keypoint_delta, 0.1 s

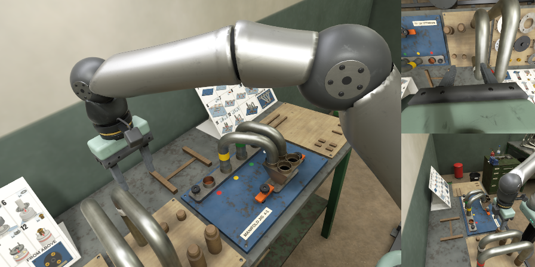R -202 364 381, 0 100 -2, -70 -1 -71, 58. Base. Camera 675, -10 58 81, 99 16 0

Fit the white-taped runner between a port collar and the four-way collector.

R475512474502499501499501505 B500500500
